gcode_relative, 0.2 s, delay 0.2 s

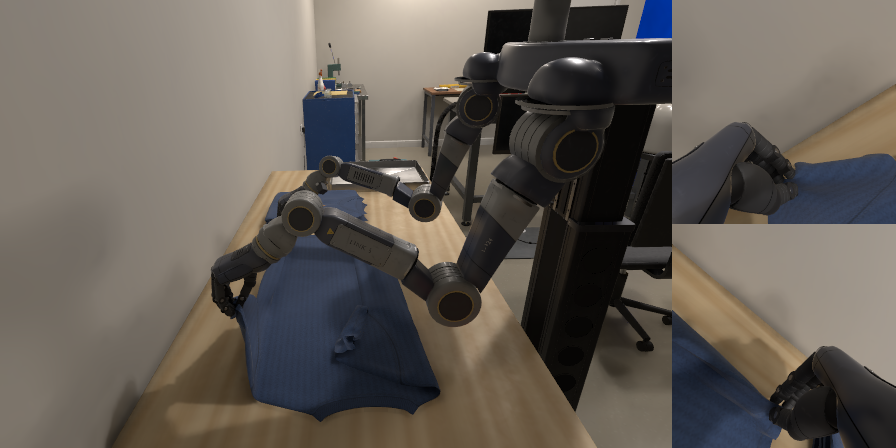R 612 -285 50, 16 2 -99, 98 11 16, 0, tips 15 36 125, 22 51 126, 3 51 126, -12 47 122, -28 49 110. L 628 221 128, 17 2 -99, -98 -11 -17, 0, tips 15 -37 125, 21 -52 126, 4 -49 126, -13 -47 122, -28 -49 109. Base. Camera 383 824 570, 6 -91 -42, -100 -5 -3

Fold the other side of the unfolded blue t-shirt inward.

T1 G91 G1 X-7.4 Y-0.9 Z4.1 A0.0 B-1.8 C0.0 S0.0
T2 G91 G1 X-22.2 Y-2.4 Z10.0 A0.3 B-1.4 C-0.1 S0.4
